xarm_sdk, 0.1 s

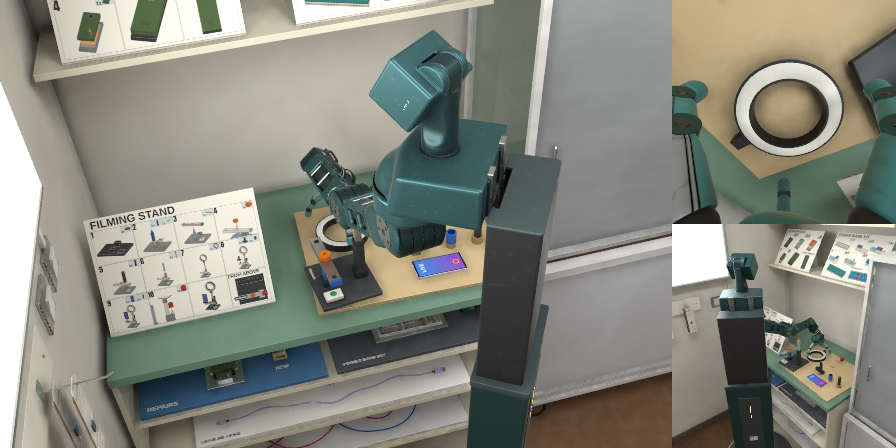R 419 -479 59, 0 0 -100, 46 89 0, 148, tips 0 -96 145, 85 49 143, -86 50 143. Base. Camera -216 1002 1375, 31 -71 -64, -93 -35 -7
arm.set_servo_cartesian([419.4, -478.8, 58.5, 180.0, 0.1, 152.9])
arm.set_gripper_position(850)
arm.move_thumb(0.0, -96.0, 145.2)
arm.move_index(85.4, 49.3, 143.5)
arm.move_middle(-85.9, 49.6, 143.1)
base.move(0.0, 0.0, 0.0)

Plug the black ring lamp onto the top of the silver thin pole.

arm.set_servo_cartesian([419.7, -474.9, 48.4, 180.2, 0.1, 153.1])
arm.move_thumb(0.0, -88.0, 151.2)
arm.move_index(75.4, 43.3, 151.5)
arm.move_middle(-75.9, 43.6, 151.1)
